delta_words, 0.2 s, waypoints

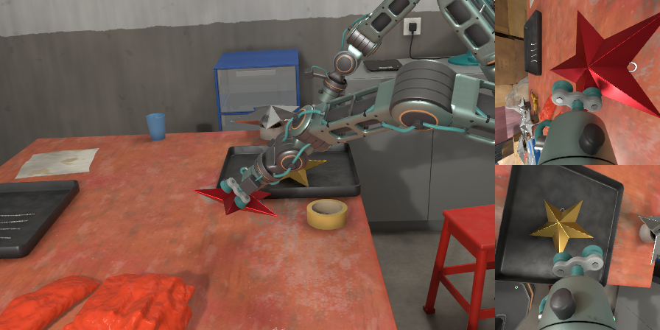R 171 465 1546, -45 88 17, -33 -34 88, 40. L -67 512 1136, -70 63 33, 61 77 -19, 0. Camera 639, -2 36 93, 100 7 0

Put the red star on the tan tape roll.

R right 0 tipaway 0 L right 38 up 6 away 10 tipright 4
